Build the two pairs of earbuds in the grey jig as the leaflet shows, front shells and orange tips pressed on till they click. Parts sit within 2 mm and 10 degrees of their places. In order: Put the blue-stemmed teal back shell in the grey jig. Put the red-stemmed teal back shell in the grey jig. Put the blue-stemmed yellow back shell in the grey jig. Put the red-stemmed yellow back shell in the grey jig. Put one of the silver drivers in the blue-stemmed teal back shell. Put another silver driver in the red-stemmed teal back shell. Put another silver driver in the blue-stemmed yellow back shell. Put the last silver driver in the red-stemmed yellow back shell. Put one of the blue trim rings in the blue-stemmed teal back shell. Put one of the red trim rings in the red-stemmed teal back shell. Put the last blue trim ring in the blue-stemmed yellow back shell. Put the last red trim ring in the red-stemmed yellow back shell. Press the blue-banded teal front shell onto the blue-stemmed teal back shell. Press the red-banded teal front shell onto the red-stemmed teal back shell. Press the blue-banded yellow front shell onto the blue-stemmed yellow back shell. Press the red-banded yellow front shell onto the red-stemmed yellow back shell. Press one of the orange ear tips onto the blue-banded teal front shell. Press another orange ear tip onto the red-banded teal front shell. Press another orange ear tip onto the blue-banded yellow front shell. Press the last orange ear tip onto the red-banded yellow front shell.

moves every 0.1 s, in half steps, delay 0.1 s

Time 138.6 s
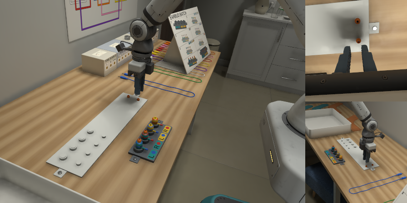C531 R498605435501600500536500593019e553477405

R499514502
R500502500
hold
hold
R501510498
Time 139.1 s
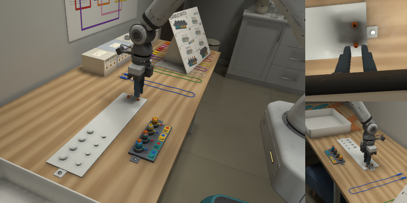C531 R498608435501600500536499593019e552479407

R501520498
R501526498
R500524500
R502516501
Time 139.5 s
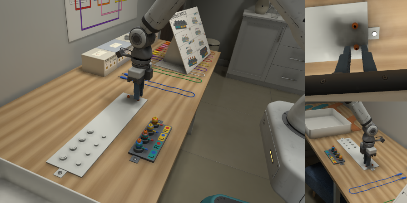C531 R498612435501600500536499593019e550481407

R502510501
hold
hold
hold
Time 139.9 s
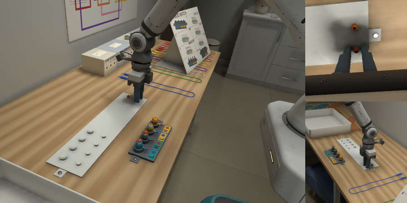C531 R498614435501600500536499593019e549483408

R500500500500500500489
hold
hold
hold
R500498500500500500497
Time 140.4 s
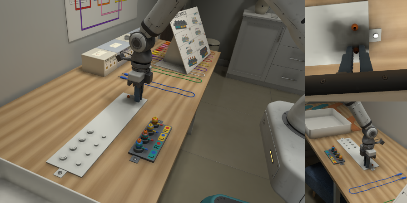C531 R498614435501600500536499593010e549483408

hold
R500492500
R500478500
R503458488
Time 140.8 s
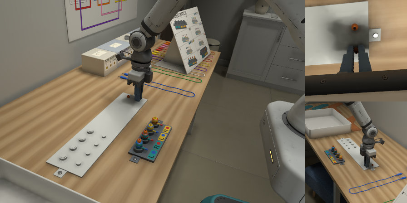C531 R498613435501600500536499593008e549483408

R508438471
R514438448
R520454425
R524474407
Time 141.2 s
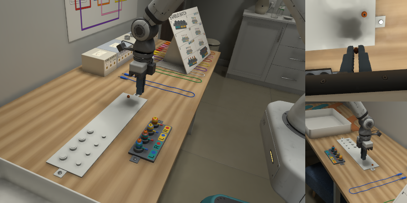C531 R500602427500600501536499593008e554474402

R526488399
R526496399
R526498399
R527500404
